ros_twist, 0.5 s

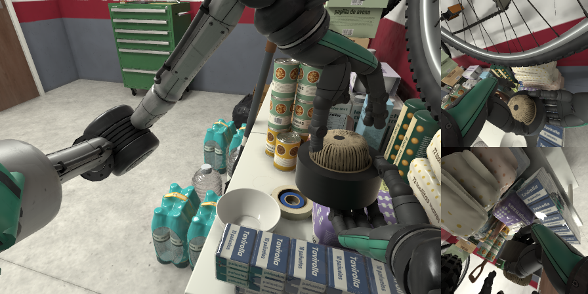R 597 152 280, 56 80 23, 14 18 -97, 39, tips 16 17 124, 22 76 126, 4 67 125, -12 70 121, -28 67 109. L 573 195 345, 9 -17 -98, -100 3 -9, 91, tips 15 5 124, 24 -101 125, 7 -102 125, -10 -41 66, -22 -40 59. Camera 279 3 507, 41 75 -52, 88 -48 0

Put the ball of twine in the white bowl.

right_twist: {linear: {x: 0.000, y: 0.000, z: 0.000}, angular: {x: 0.00, y: 0.00, z: 0.00}}
right_gripper: {position: 0.025}
right_thumb: {thumb_x: 0.000, thumb_y: 0.000, thumb_z: 0.000}
right_index: {index_x: 0.000, index_y: 0.000, index_z: 0.000}
right_middle: {middle_x: 0.000, middle_y: 0.000, middle_z: 0.000}
right_ring: {ring_x: 0.000, ring_y: 0.000, ring_z: 0.000}
right_little: {little_x: 0.000, little_y: 0.000, little_z: 0.000}
left_twist: {linear: {x: 0.016, y: 0.004, z: -0.049}, angular: {x: -0.15, y: 0.18, z: -0.02}}
left_gripper: {position: 0.086}
left_thumb: {thumb_x: -0.002, thumb_y: -0.001, thumb_z: 0.000}
left_index: {index_x: 0.000, index_y: 0.007, index_z: 0.000}
left_middle: {middle_x: 0.000, middle_y: 0.007, middle_z: 0.000}
left_ring: {ring_x: 0.000, ring_y: 0.002, ring_z: 0.000}
left_little: {little_x: 0.001, little_y: 0.002, little_z: 0.003}
